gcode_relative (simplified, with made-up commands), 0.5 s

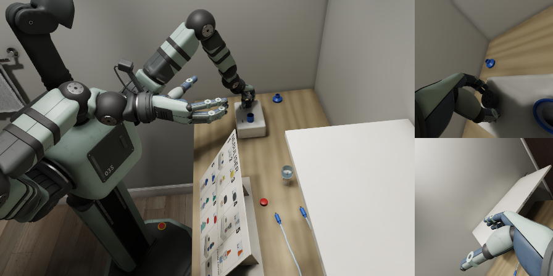R 428 85 1379, 39 92 -2, 91 -39 -11, 81, tips 13 -10 103, 18 89 104, 3 90 105, -11 90 102. L 264 627 892, -1 0 -100, -15 -99 0, 45, tips 13 -10 104, 20 -68 105, 5 -68 105, -8 -34 55. Base. Camera 717 -341 1755, -42 57 -70, 87 48 -12

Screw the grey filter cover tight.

T1 G91 G1 X0.4 Y0.2 Z-0.1
T2 G91 G1 X-0.3 Y0.5 Z0.5 A0.4 B-0.1 C57.1 S44.4
T2 M100 (thumb) -0.4 -0.9 0.0
